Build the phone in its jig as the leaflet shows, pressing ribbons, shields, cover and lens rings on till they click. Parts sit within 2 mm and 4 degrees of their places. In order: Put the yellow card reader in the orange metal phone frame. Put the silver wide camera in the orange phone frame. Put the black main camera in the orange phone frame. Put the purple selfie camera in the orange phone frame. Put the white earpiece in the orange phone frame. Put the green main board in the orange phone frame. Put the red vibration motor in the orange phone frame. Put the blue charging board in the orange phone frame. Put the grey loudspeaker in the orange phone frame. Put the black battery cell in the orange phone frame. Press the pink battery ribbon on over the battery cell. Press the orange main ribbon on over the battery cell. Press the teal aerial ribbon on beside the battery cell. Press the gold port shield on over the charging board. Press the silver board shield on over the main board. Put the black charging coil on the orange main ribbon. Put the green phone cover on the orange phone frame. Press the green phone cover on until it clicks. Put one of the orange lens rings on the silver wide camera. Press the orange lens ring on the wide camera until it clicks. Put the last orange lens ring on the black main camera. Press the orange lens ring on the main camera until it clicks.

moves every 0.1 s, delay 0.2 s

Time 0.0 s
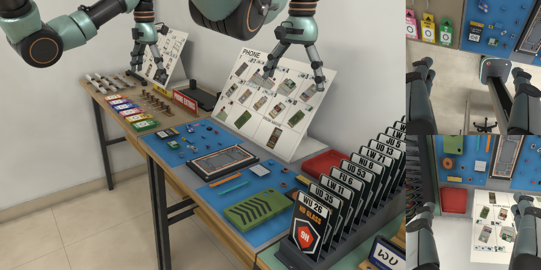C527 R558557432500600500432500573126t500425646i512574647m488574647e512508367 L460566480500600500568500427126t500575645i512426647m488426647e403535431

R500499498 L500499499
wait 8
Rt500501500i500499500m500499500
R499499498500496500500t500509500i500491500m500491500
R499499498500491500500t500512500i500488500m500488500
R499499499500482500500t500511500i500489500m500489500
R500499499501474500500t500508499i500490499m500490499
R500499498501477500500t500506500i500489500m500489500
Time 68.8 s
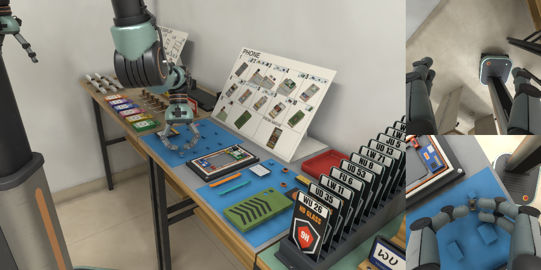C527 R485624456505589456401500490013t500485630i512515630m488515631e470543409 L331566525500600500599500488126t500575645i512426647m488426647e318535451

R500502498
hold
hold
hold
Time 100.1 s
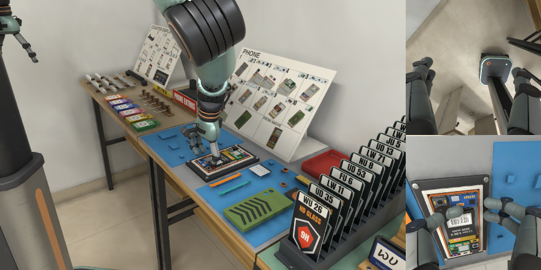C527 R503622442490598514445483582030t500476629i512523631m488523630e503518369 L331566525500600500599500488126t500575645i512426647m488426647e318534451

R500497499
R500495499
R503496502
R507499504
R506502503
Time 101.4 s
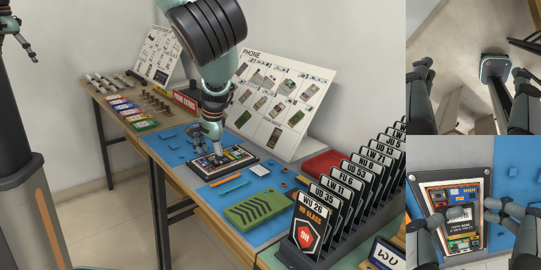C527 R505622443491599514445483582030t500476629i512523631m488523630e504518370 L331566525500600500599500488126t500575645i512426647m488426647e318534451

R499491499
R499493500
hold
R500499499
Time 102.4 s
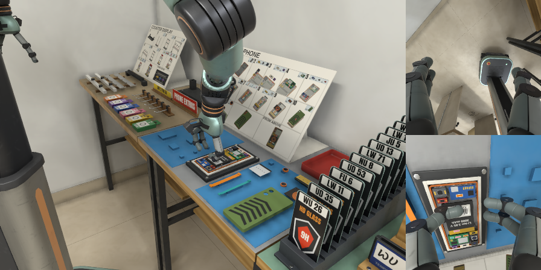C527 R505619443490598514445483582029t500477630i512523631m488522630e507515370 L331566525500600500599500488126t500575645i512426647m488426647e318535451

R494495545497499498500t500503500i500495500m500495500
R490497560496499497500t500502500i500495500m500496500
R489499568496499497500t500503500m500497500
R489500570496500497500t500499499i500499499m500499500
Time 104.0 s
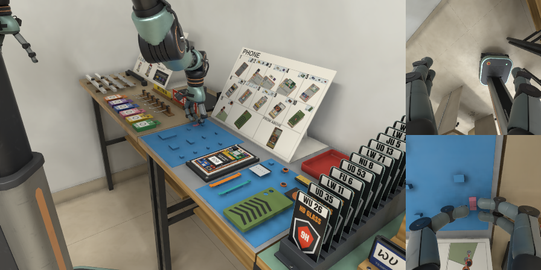C527 R495624510500600500442499582013t500485629i512514630m488514630e478536438 L331566525500600500599500488126t500575645i512426647m488426647e318535451

hold
R500499498
hold
R500501499
R500504499
R499507499
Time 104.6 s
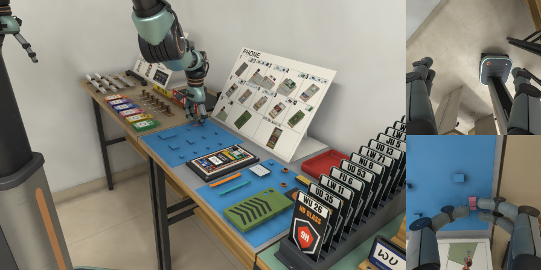C527 R495624510500600500442499582013t500485629i512514630m488514630e478536438 L331566525500600500599500488126t500575645i512426647m488426647e318535451

R499507499
R500505499
R500503499
hold
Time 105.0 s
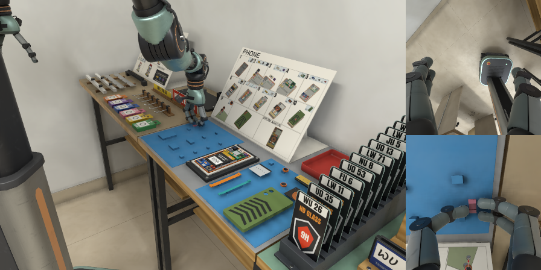C527 R495627510500600500442499582013t500485629i512514630m488514630e477535439 L331566525500600500599500488126t500575645i512426647m488426647e318535451

hold
L500499499
hold
hold
Rt500505500i500495500m500495500
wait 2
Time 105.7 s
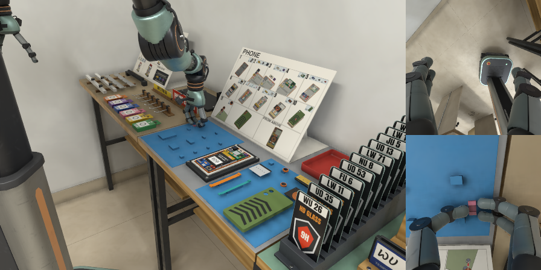C527 R495627510500600501442499582011t500486629i512513630m488514630e477535440 L331566525500600500599500488126t500575645i512426647m488426647e318535451

Rt500499500i500499500m500501500
Rt500501498i500499499m500499499
Rt500502498i500498499
R501498499m500498499
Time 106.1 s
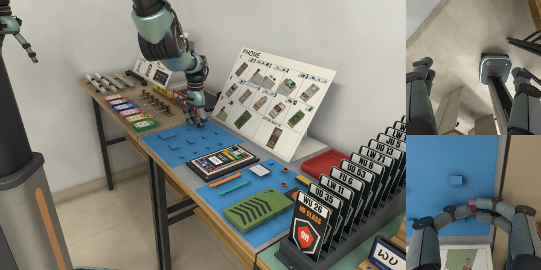C527 R495627510500600500442499582007t500487630i512511631m488511630e477535440 L331566525500600500599500488126t500575645i512426647m488426647e318535451

R501496499
R502490496
R504483490
R510480475
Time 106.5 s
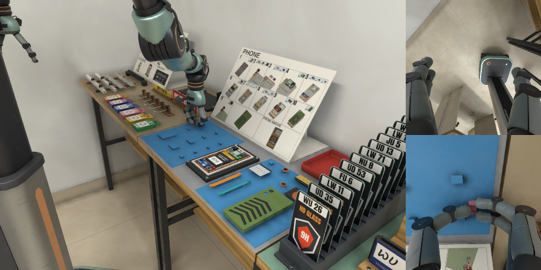C527 R496626510500600501442499582007t500487629i512511631m488511630e478536438 L331566525500600500599500488126t500575645i512426647m488426647e318535451

R518482457
R524488444
R528492438499501500500
R529494436
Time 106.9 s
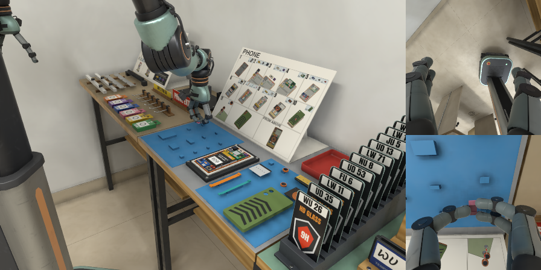C527 R502619495500600501442499582007t500487629i512511631m488511630e485539420 L331566525500600500599500488126t500575645i512426647m488426647e318535451

R529496436500501500500
R527498438
R527499439
R525500443
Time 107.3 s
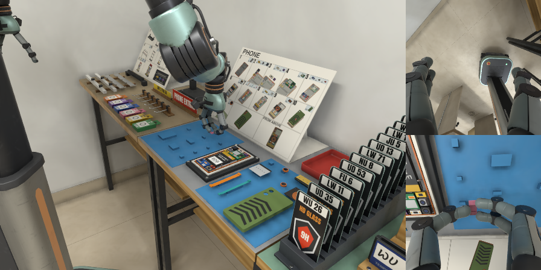C527 R514617469500600501443500582007t500487629i512511631m488511630e499532395 L331566525500600500599500488126t500575645i512426647m488426647e318535451

R521501451500501500500
R515501465
R510502476
R506502486
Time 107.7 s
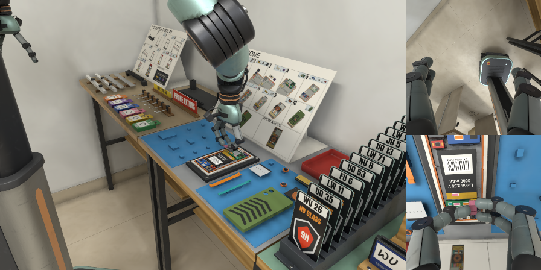C527 R523618449500600501444500583007t500487629i512511631m488511630e511519381 L331566525500600500599500488126t500575645i512426647m488426647e318534451

R503502492
R501501497
hold
hold
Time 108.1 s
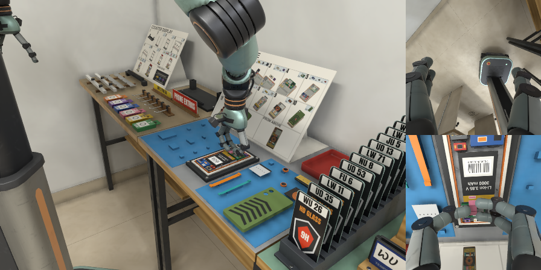C527 R525619446500600501444500583007t500487629i512511631m488511630e512517380 L331566525500600500599500488126t500575645i512426647m488426647e318535451

hold
R499503499501500501500
R499506499
R499507499502501501500
R500505499
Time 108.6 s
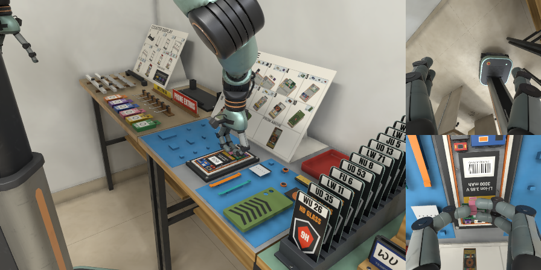C527 R525620445499600501444499583007t500487629i512511631m488511630e511518380 L331566525500600500599500488126t500575645i512426647m488426647e318535451

R500504499501500501500
R500502500
R499501499
hold
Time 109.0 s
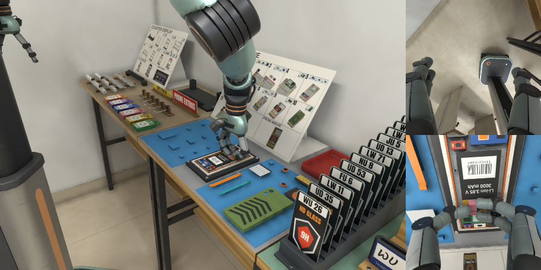C527 R525622446498600503444497583007t500487629i512511631m488511630e510519380 L331566525500600500599500488126t500575645i512426647m488426647e318535451

hold
R500500499
hold
R500503499
R500506499
R500508499
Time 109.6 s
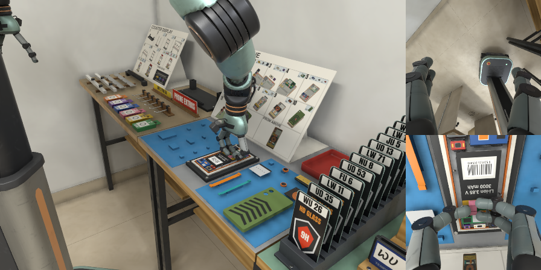C527 R525622446498600503444497583007t500487629i512511631m488511630e510519380 L331566525500600500599500488126t500575645i512426647m488426647e318534451

R500509499
R500509499
hold
R500505498
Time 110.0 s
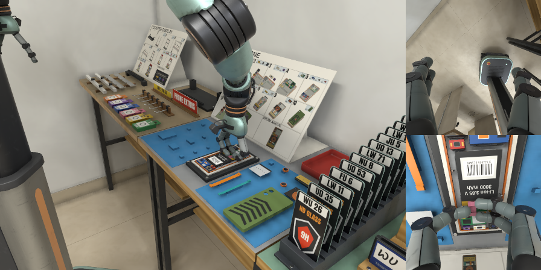C527 R525623446499600503444497583006t500487628i512510629m488510629e509520381 L330566525500600500599500488126t500575645i512426647m488426647e318534451

R500501498
R500499498
R500499498
R500499499
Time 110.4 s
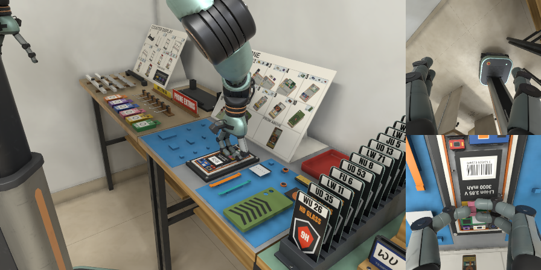C527 R525623446498600502444497583006t500488628i512510630m488510629e510519380 L331566525500600500599500488126t500575645i512426647m488426647e318535451

hold
hold
hold
hold
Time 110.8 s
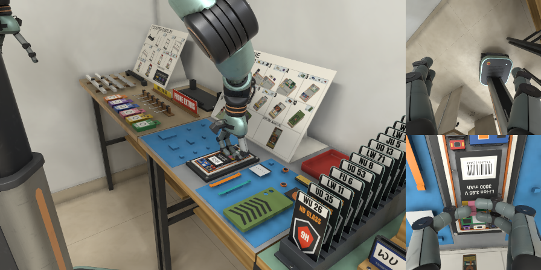C527 R525623446498600503444497583006t500488629i512510630m488511630e510519380 L331566525500600500599500488126t500575645i512426647m488426647e318535451

Rt500501500i500499500m500499500
Rt500499500i500501500m500501500
Rt500497500i500502500m500502500
Rt500496500i500504500m500504500
Rt500494500i500505500m500505500
R500499498t500491501i500509500m500506500
Rt500491502i500509501m500505501
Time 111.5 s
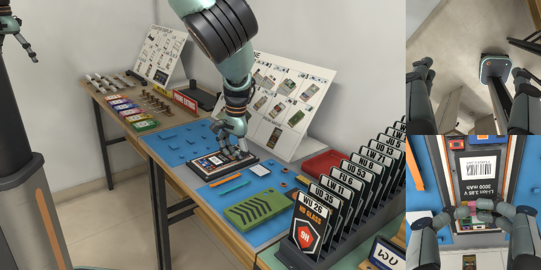C527 R524623446498600503444497583011t500486628i512513630m488514630e510519380 L331566525500600500599500488126t500575645i512426647m488426647e318535451

Rt500491502i500506501
Ri500501500
Ri500499500
hold
